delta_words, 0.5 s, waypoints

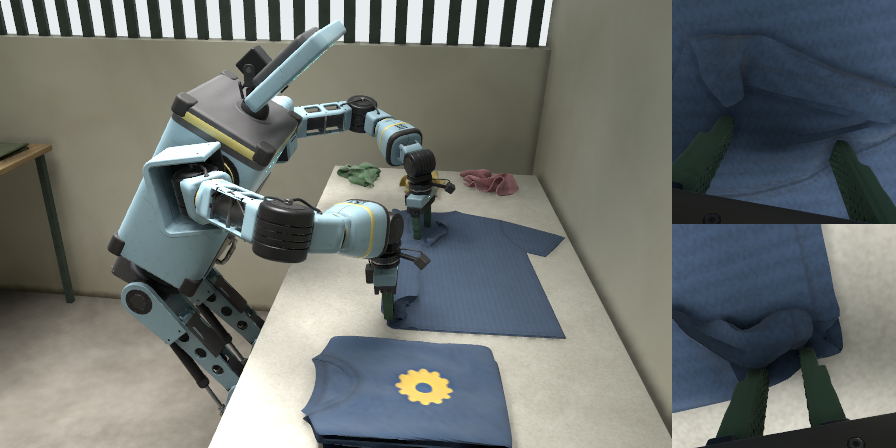R 124 721 1119, 10 99 -1, -14 0 -99, 26. L 261 721 1557, 11 99 0, -47 5 -88, 76. Base. Camera 1540, 0 41 91, 100 0 0

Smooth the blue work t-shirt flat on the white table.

R left 55 away 10 tipleft 3 L left 50 away 10 tipaway 1 tipleft 3 B499500500
